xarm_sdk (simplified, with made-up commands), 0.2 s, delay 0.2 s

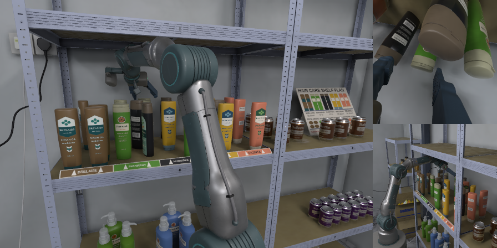R 712 134 1247, 76 -13 -64, 17 99 0, 82. Base. Camera -296 193 1333, 93 -29 -22, -29 -96 1
arm.set_servo_cartesian([711.6, 134.5, 1246.9, -179.7, 50.6, 170.7])
arm.set_gripper_position(774)
base.move(0.0, 0.0, 0.0)

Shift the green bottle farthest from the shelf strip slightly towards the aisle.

arm.set_servo_cartesian([737.0, 129.4, 1214.6, -179.6, 43.1, 170.7])
base.move(0.0, 0.1, 0.0)
